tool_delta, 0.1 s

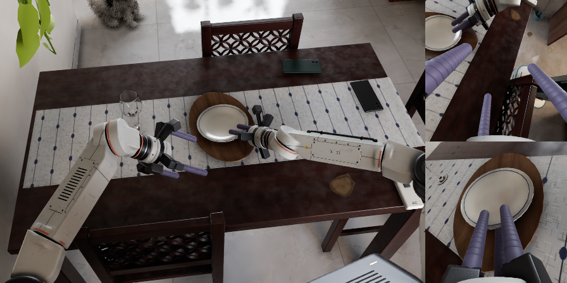R 70 1120 872, -57 56 60, 48 -36 80, 26. L -71 954 639, 70 69 19, 56 -36 -74, 116. Camera 1161, -1 80 60, 100 1 0

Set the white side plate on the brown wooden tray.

R498499495500500500499 L500500500500500500500
